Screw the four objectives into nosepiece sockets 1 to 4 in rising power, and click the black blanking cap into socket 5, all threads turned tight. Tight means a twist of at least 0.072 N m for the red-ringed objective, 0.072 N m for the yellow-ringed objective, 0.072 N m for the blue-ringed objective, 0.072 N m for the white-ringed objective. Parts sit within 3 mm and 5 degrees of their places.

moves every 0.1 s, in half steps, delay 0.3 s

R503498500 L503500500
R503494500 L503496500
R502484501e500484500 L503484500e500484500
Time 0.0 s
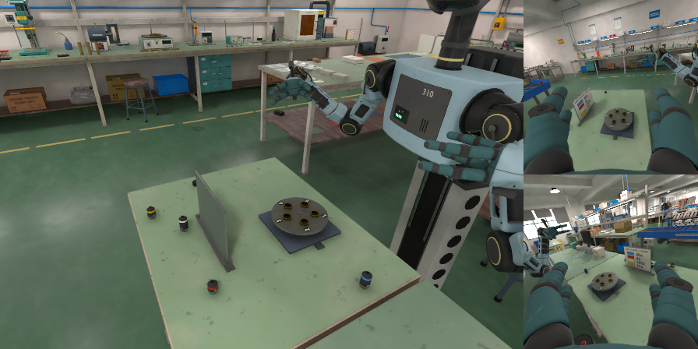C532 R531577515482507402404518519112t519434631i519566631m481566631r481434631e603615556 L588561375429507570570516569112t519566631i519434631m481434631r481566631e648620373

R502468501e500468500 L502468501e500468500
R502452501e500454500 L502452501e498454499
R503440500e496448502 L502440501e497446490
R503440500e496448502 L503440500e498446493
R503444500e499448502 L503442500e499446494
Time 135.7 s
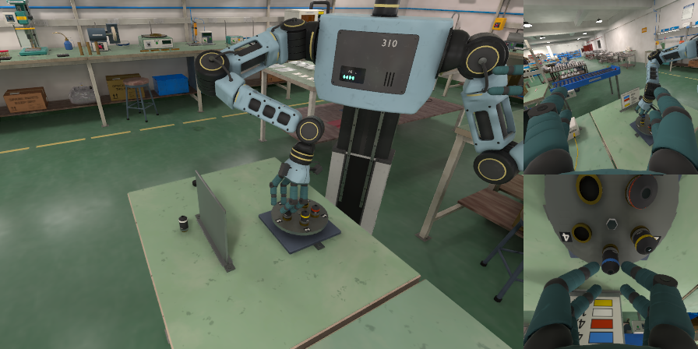C532 R522626419474595483555500416028t519478631i519522631m481522631r481479631e472547460 L618532380400507497498516599112t519566631i519434631m481434631r481566631e660591423

R499498504500522500500i500495499
R498500509500560500500t500504500i500495500
R496500512500602500500t500504500i500499500m500496500r500504500
R498500516500630500500t500499500i500501500m500496500r500504500
R501500518500640500500t500501500i500497499m500499500r500501500
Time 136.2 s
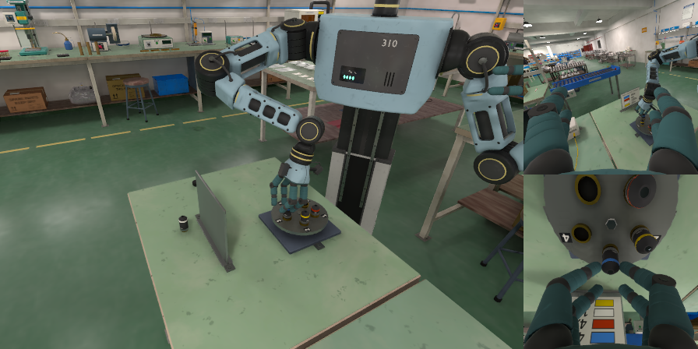C532 R522626419473595484549500413022t519481631i519519631m481519631r481481631e472548460 L618532380400507497498516599112t519566631i519434631m481434631r481566631e660591423

R504500518500642500500t500505498i500490497m500494498r500506498
R507500518500642500500t500510496i500484494m500489495r500511495
R509500517500642500500t500510496i500483493m500487494r500513494
R512500514500642500500t500510497i500482494m500489496r500511496
R514498511500642500500m500494498r500506498
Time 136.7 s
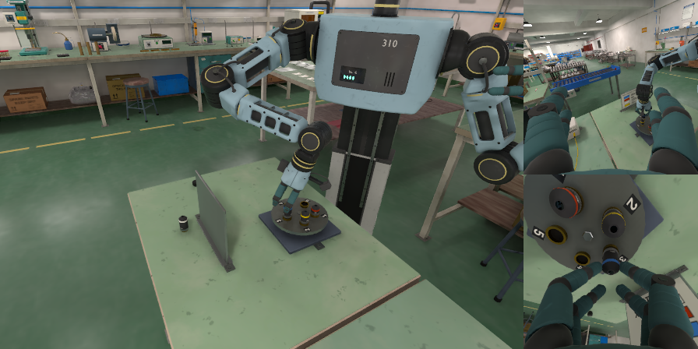C532 R522626422471595511464500407021t519482631i519519631m481515630r481485630e476556459 L618532380400507497498516599112t519566631i519434631m481434631r481566631e660591423

R515498509500642500500i500482493
R515500507500642500500i500482493
R516500502500642500500
R516500499500642500500
R515500497500642500500
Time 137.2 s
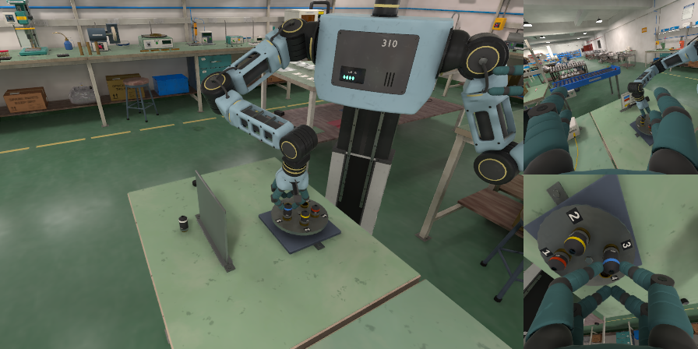C532 R526626425500595531400500501018t519484630i519518631m481506627r481494627e476562464 L618532380400507497498516599112t519566631i519434631m481434631r481566631e660591423

R512500494500642500500
R510500490500642500500
R509498489498644499500
R504498488498644499500
R501498488498642499500
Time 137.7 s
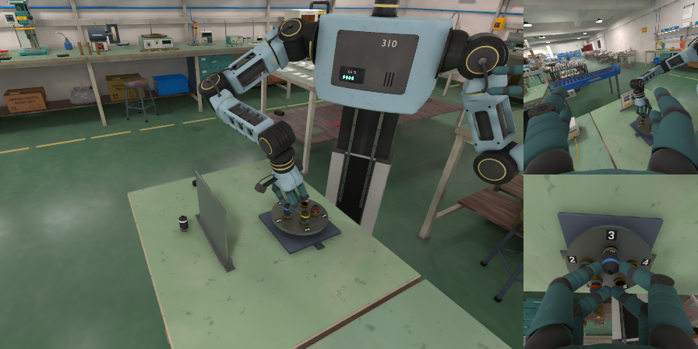C532 R529626423527595515455499589018t519483631i519517631m481506627r481494627e473565477 L617532380400507497498516599112t519566631i519434631m481434631r481566631e660591423

R499498489498642499500
R496498489498642499500
R493498490497642500500
R490498493497642500500
R489498494497636500500
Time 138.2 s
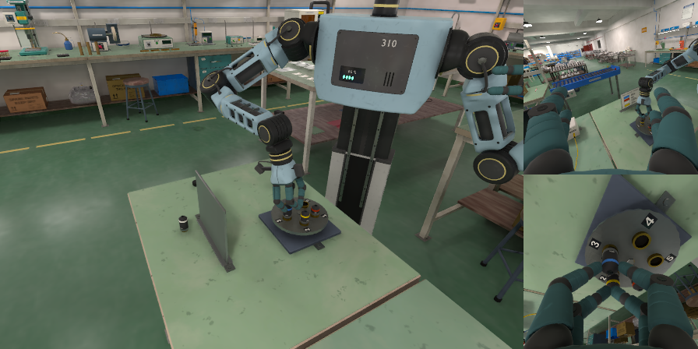C532 R528626419525595483559499581018t519482631i519517631m481506627r481494627e471567490 L617532380400507497498516599112t519566631i519434631m481434631r481566631e660591423

R492498497497596500500
hold
hold
Rt500509497i500485495m500497499r500503499
Rt500510497i500483494m500496498r500505498
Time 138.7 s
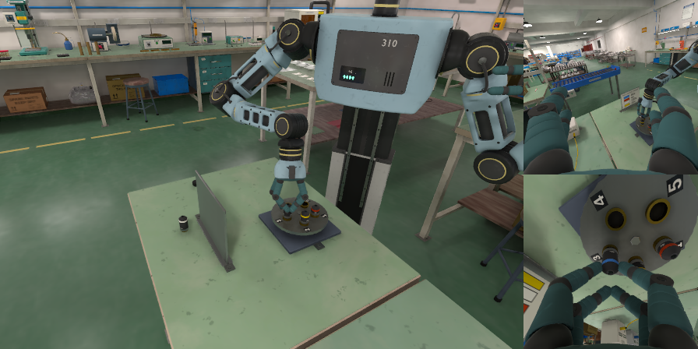C532 R525626418500595470600500499018t519483631i519517631m481506627r481494627e477575494 L618532380400507497498516599112t519566631i519434631m481434631r481566631e660591423

Rt500508497i500487495m500497498r500504498
Rt500503499i500496498m500499499r500501499
R503498500500492500500t500499500i500501500m500501500r500499500
R506496499500470500500t500497500i500503500m500503500r500497500
R507494500498442499500t500496500i500504500m500504500r500496500
R510494503498408499500r500496500
R512494507500384500500i500502500m500504501r500496501
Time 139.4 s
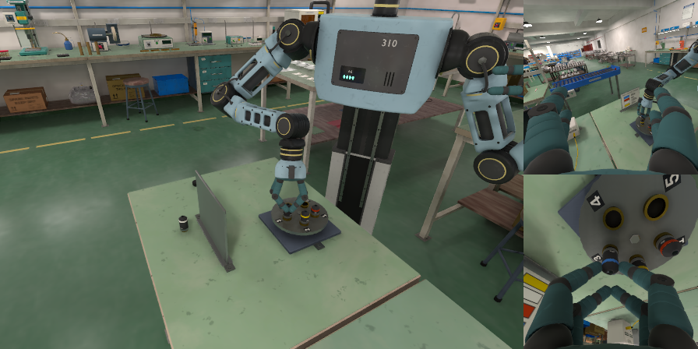C532 R525626417499595469600500497020t519482631i519518631m481507627r481493627e478576494 L617532380400507497498516599112t519566631i519434631m481434631r481566631e660591423

R513494510500372500500t500501500m500508502r500492502
R511494511498368499500t500501500m500509503r500491503
R509496515498366499500m500508503r500492503
R506496515498366499500t500499500m500506502r500494502
R503498515500366500500
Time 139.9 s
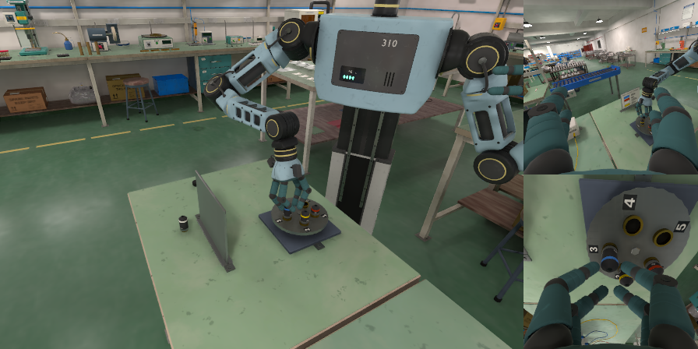C532 R528626418516595475585500553028t519478631i519521631m481512628r481489628e473569493 L618532380400507497498516599112t519566631i519434631m481434631r481566631e660591423

R502498517500366500500
R498498516500366500500
R495498516500366500500r500499500
R491498515500366500500
R489500514500366500500
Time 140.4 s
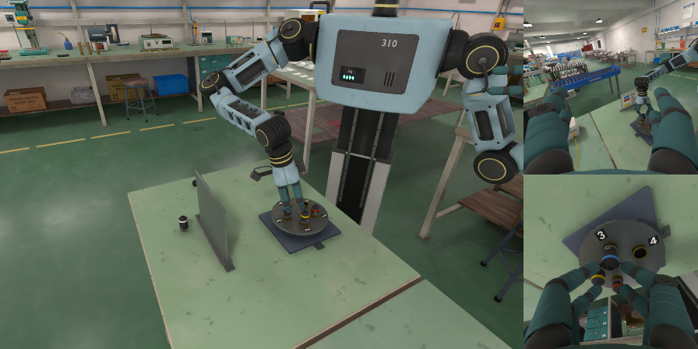C532 R530625422530595504489500599028t519478631i519521631m481521631r481479631e471566484 L617532380400507497498516599112t519566631i519434631m481434631r481566631e660591423

R487500510500366500500
R485500506500366500500
R485498503500366500500
R484498501500366500500
R486498499500366500500
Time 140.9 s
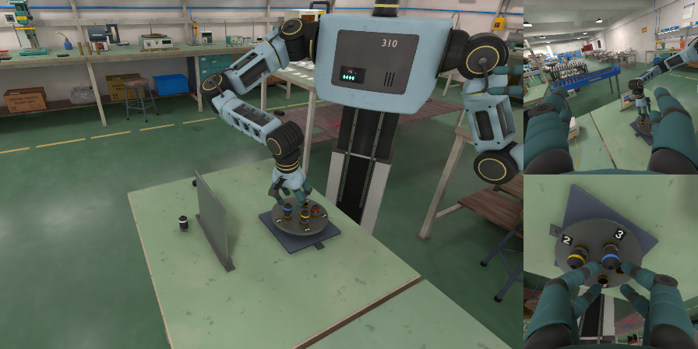C532 R527625425513595528409500542028t519478631i519521631m481522631r481478631e474564470 L617532380400507497498516599112t519566631i519434631m481434631r481566631e660591423

R485498496500366500500
R488500493500366500500
R490500490500368500500
R494502488500368500500
R497504488500368500500
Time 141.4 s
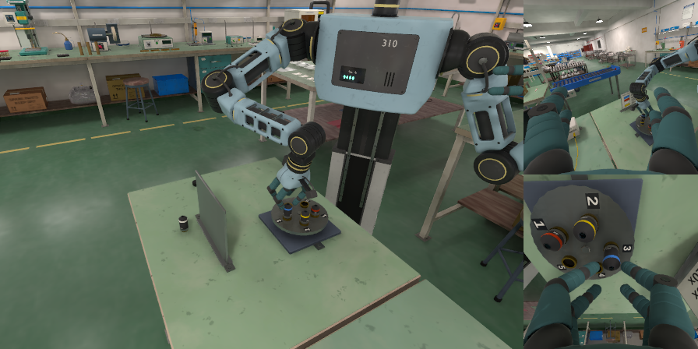C532 R523625425482595525418500443028t519478631i519521631m481522631r481478631e477559461 L618532380400507497498516599112t519566631i519434631m481434631r481566631e660591423

R500504487500366500500
R501504488500374500500
R500502493500412500500
hold
R500500500500488500500
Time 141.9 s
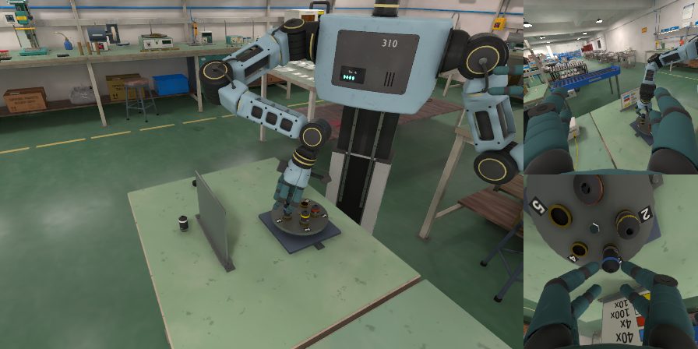C532 R522626421469595498506500400028t519478631i519521631m481522631r481478631e475552459 L618532380400507497498516599112t519566631i519434631m481434631r481566631e660591423

hold
R500500503
Rt500504500i500495500m500496500r500505500
R499500504500506500500
R499500504500520500500t500504500i500495500m500496500
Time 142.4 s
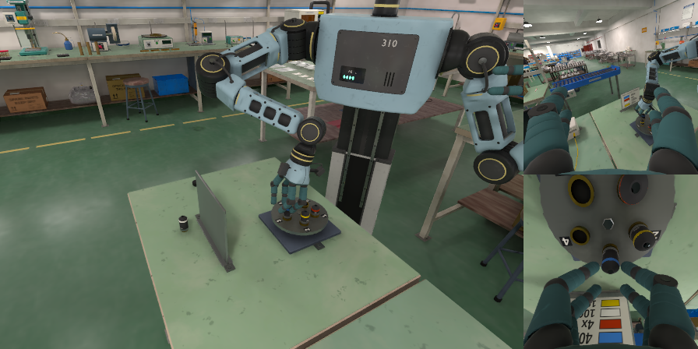C532 R522626419472595486543500410028t519478631i519521631m481522631r481478631e473549460 L618532380400507497498516599112t519566631i519434631m481434631r481566631e660591423

R498500509500558500500t500504500i500501500m500496500r500505500
R497500513500598500500t499500500i500499500m500498500r500501500
R499500517500626500500t500505498i500490496m500492497r500508497
R502500517500634500500t500511496i500479492m500484493r500516493
R505498516500636500500t500515494i500474488m500479490r500522489
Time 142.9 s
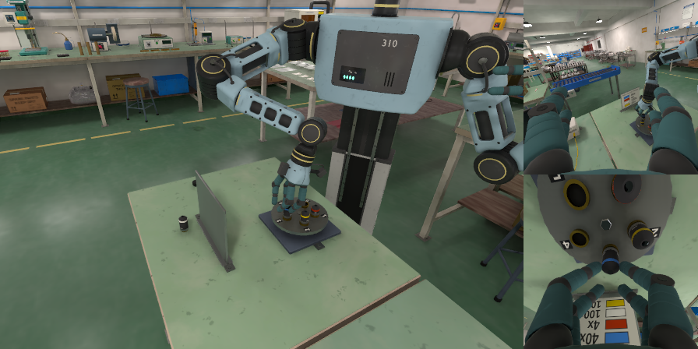C532 R522626420471595490531500405021t519481631i519519631m481517631r481483631e474550459 L618532380400507497498516599112t519566631i519434631m481434631r481566631e660591423

R508498516500636500500r500517492
R511498516499636502500t500515494i500474488
R513498513499636502500
R515498509500636500500
R515498507500636500500
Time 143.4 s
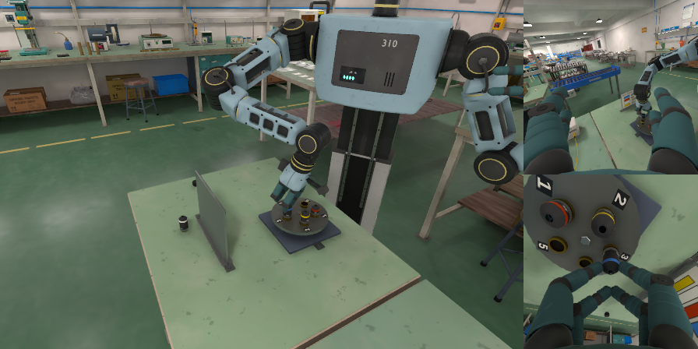C532 R522626424476595520437500423018t518483630i519517631m481506627r481495627e477558459 L617532380400507497498516599112t519566631i519434631m481434631r481566631e660591423

R515498504500636500500
R516498502500636500500
R515498497498636499500
R514498495498636499500
R512498494500636500500
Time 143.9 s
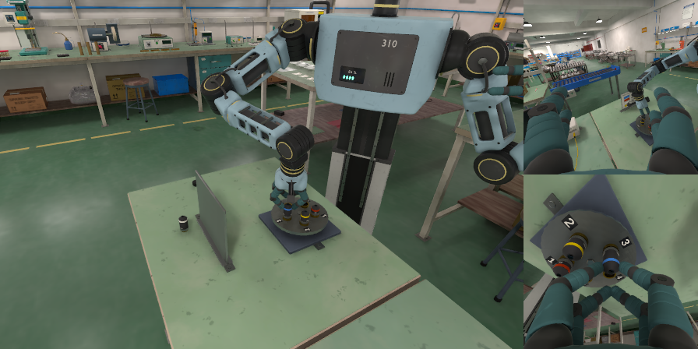C532 R526626425505595531401499517018t519484630i519517631m481506627r481495627e476563467 L617532380400507497498516599112t519566631i519434631m481434631r481566631e660591423

R510498490500636500500
R509498489500636500500
R504498488497636500500
R501498488497638500500
R499498489498638499500
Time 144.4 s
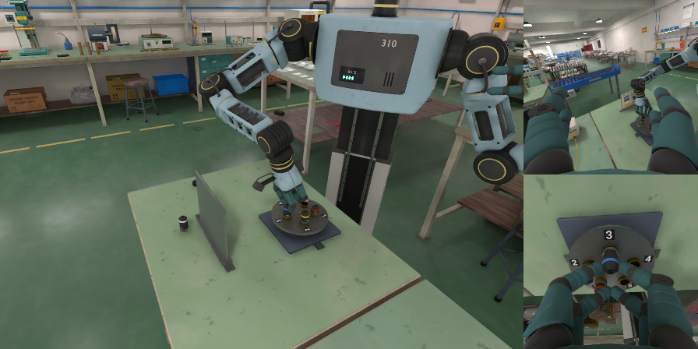C532 R529626423528595514456499590018t519483630i519517631m481506627r481495627e472565480 L617532380400507497498516599112t519566631i519434631m481434631r481566631e660591423

R496498489498636499500
R492498491498634499500
R492498494499622502500
R491498495499610502500
R492498497497590500500
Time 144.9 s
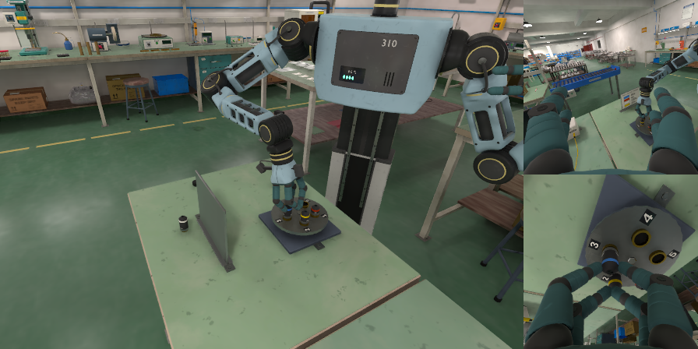C532 R528626419524595481565499576018t518483630i519516631m481506627r481495627e472568492 L617532380400507497498516599112t519566631i519434631m481434631r481566631e660591423

R494496498497574500500
R497496500497546500500
Rt501516494i499476489
hold
hold
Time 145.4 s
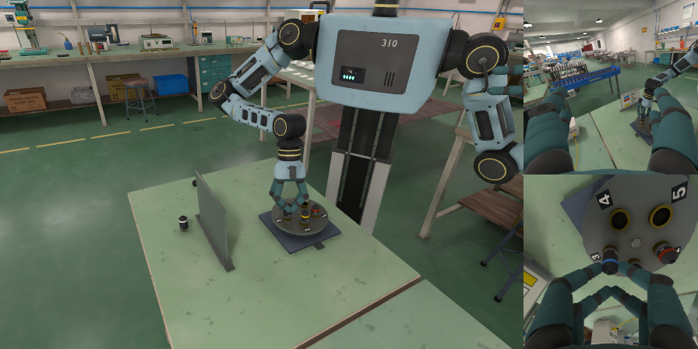C532 R526627418504595470599500512018t517483630i519516631m481506627r481495627e477575495 L618532380400507497498516599112t519566631i519434631m481434631r481566631e660591423

Ri499477490
R501496496t501512496i499482493m500491496r500509496
Rt500504499i500494498m500497499r500503499
R501492496t500499500i500501500m500501500r500499500
R501482496t500497500i500503500m500503500r500497500
R500472497t500495500i500505500m500505500r500495500
R492456497500496500500t501489500i500511500m500515502r500484502
R480442497502488501500t501493500i500509500m500516503r500483503
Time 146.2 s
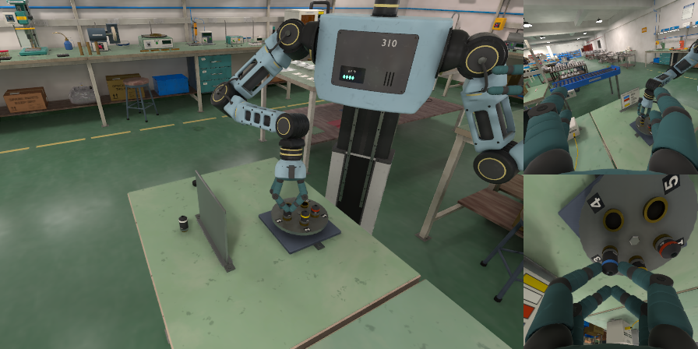C532 R525626418500595469600500497020t517481631i519517631m481507627r481494627e478576494 L617532381400507497498516599112t519566631i519434631m481434631r481566631e660591423

R460430492503476502500m500514503r500485503
R440424486503466502500m500509502r500490502
R419422481505456504500m500505501
R403424478505450504500m500503501
R394430477506444505500
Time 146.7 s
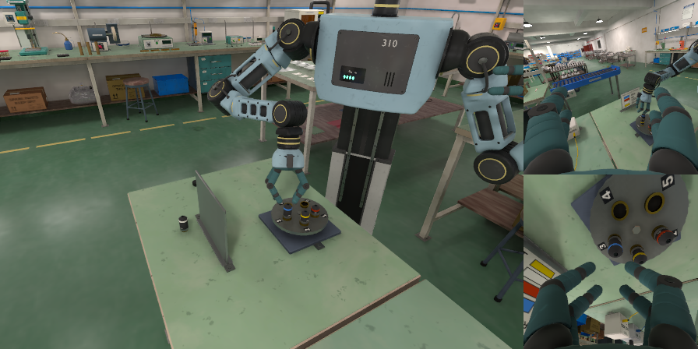C532 R522616416501595470600500504039t518472631i519527631m481522630r481478630e475573493 L618532380400507497498516599112t519566631i519434631m481434631r481566631e660591423

R389438477508442503500r500499500
R387446479508440503500m500501500
R385456479508440503500
R381466481506436502500
R379476483507434500500
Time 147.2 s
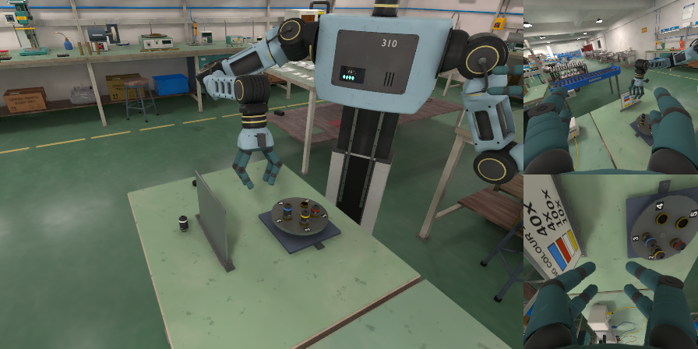C532 R504602412508597475593502537039t518472631i519528631m481527631r481473631e467559494 L617532380400507497498516599112t519566631i519434631m481434631r481566631e660591423

R379488487506430499500
R381502491506426499500
R387520499505422496500
R395538508505418494500
R411560517503414492500
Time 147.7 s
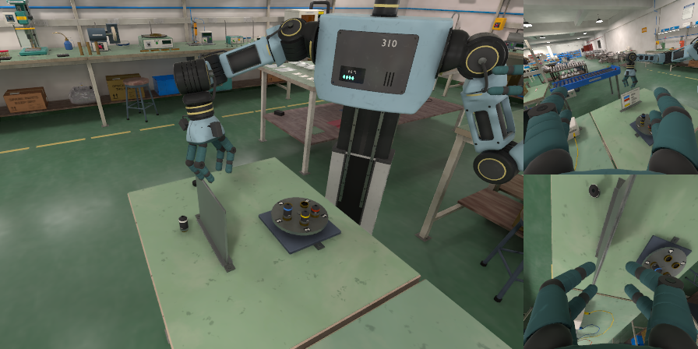C532 R475593407518598489561498579039t518472631i519528631m481528631r481472631e465553489 L617532380400507497498516599112t519566631i519434631m481434631r481566631e660591423

R431582527502414491500
R459600539499418489500
R485610549496426489500
R505604549495438491500
R516590545496452492500
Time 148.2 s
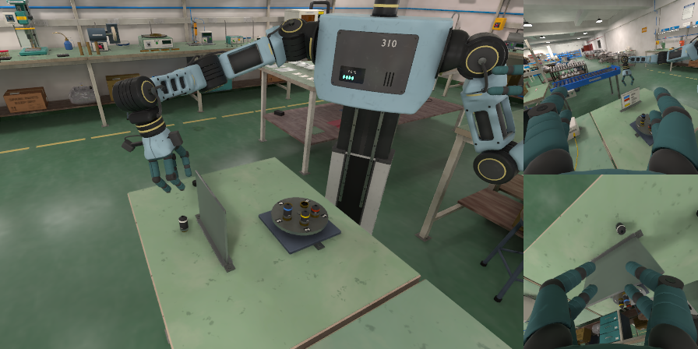C532 R453602409527596505502494600039t518472631i519528631m481528631r481472631e466552477 L617532380400507497498516599112t519566631i519434631m481434631r481566631e660591423

R518570536496468495500
R513552525498482496500
R506532515497490498500
R501518508
R499508504
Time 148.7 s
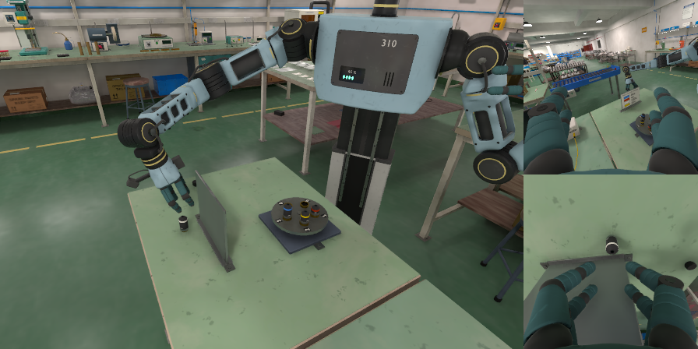C532 R453624419530594516458498591039t518472631i519528631m481528631r481472631e468558478 L617532380400507497498516599112t519566631i519434631m481434631r481566631e660591423

hold
R502500501
hold
hold
hold
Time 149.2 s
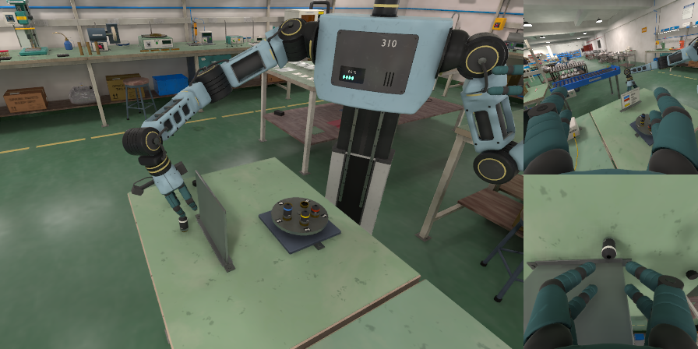C532 R453628420531594516454500589039t518472631i519528631m481528631r481472631e469559479 L617532380400507497498516599112t519566631i519434631m481434631r481566631e660591423

R504514501t500502500i500497500m500497500r500503500
R507532500t500505499i500492498m500491498r500508498
R507544500t500502500i500497500m500497500r500503500
R504544501t500506499i500491498m500491498r500509498
R502532501t500501500i500499500m500498500r500502500
R503518502t500500501i500502501m500502501r500498501
Rt500498501
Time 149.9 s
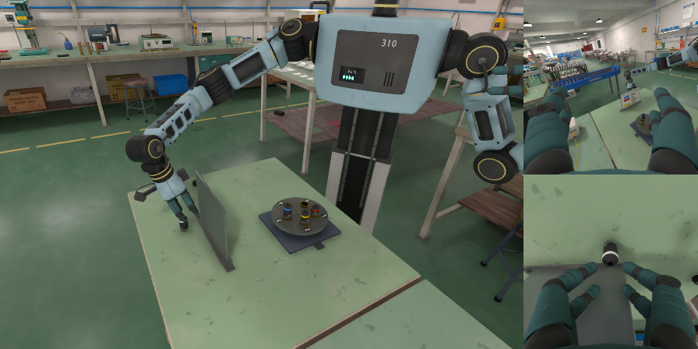C532 R454633420531594516454500589031t518476630i519523630m481523630r481477630e470561478 L617532380400507497498516599112t519566631i519434631m481434631r481566631e660591423

R502502501
hold
hold
hold
Rt500505500i500494500m500495500r500506500
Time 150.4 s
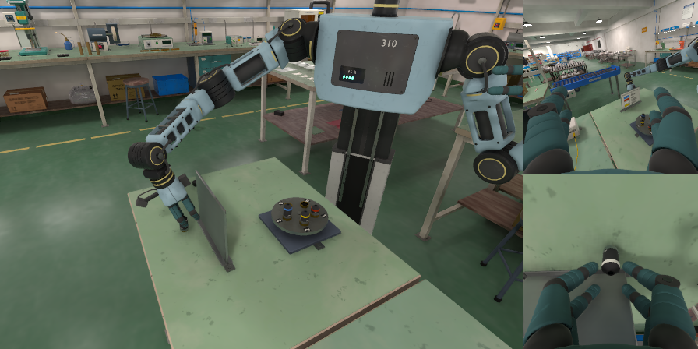C532 R454638420531594516454500589032t518476631i519524631m481524631r481476631e471562476 L617532380400507497498516599112t519566631i519434631m481434631r481566631e660591423

R500498503i500490500r500510500
Rt500505500i500495500m500495500r500505500
Rt500505500i500495500m500495500r500505500
Rt500501500i500499500m500495500r500503500
Rt500502499i500497499m500497499r500503499
Rt500505498i500490496m500493497r500508497
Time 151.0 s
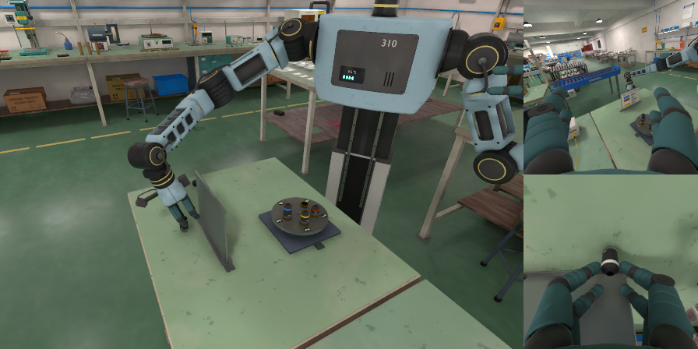C532 R454638420531594516454500589022t518480631i519518631m481520631r481483631e471562476 L617532380400507497498516599112t519566631i519434631m481434631r481566631e660591423

Rt500510497i500484494m500488495r500513495
Rt500511496i500482493m500487494r500514494
Rt500512496m500490496
hold
hold
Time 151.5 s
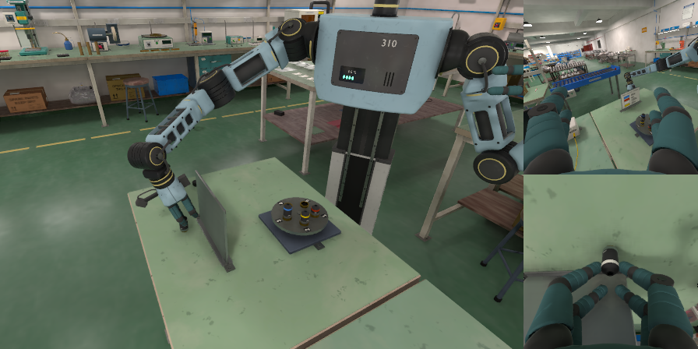C532 R454638420531594516454500589020t518482631i519517631m481514630r481488630e471562476 L617532380400507497498516599112t519566631i519434631m481434631r481566631e660591423

R502488501
R500476500
R496458495499502502500
R491440488499506502500
R486418479499512504500
R485400471499518504500
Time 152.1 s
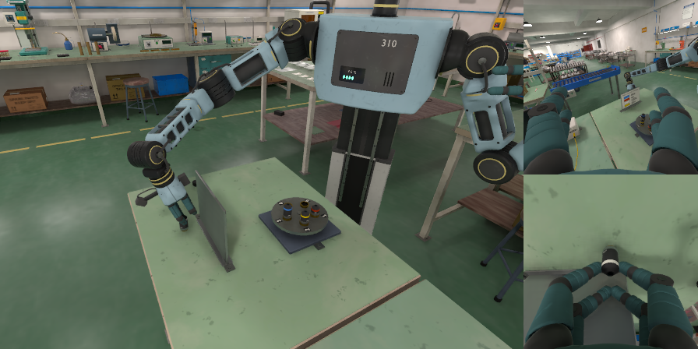C532 R454636420531594516454500589018t518482631i519517631m481507627r481495627e471562477 L617532380400507497498516599112t519566631i519434631m481434631r481566631e660591423

R488386466498522506500
R496376466498526506500
R510372470499530504500
R527372478500532503500
R554382489499534502500
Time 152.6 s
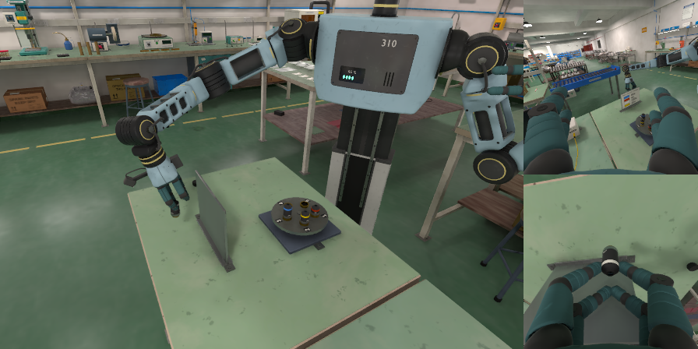C532 R451618415529595512463500593018t518482631i519517631m481507627r481495627e468556477 L617532380400507497498516599112t519566631i519434631m481434631r481566631e660591423

R576396500500536500500
R600422514500534497500
R616448526501532496500e495508546
R626478536500528493500e497512553
R629500542500524493500
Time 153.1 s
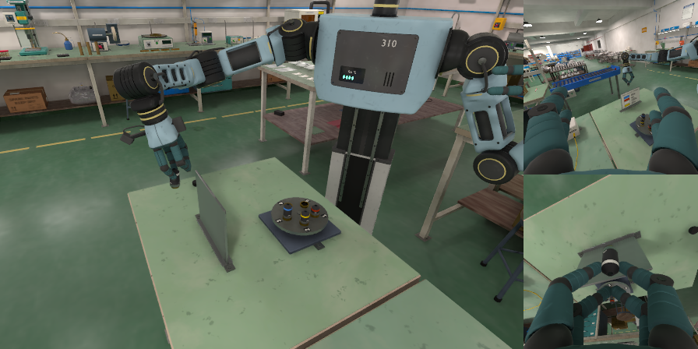C532 R458591410528596504488500599018t518482631i519517631m481507627r481495627e464549481 L617532380400507497498516599112t519566631i519434631m481434631r481566631e660591423

R628522543500520493500
R626536546500518493500
R621550546500516493500
R619560546500514493500
R613568544500512493500
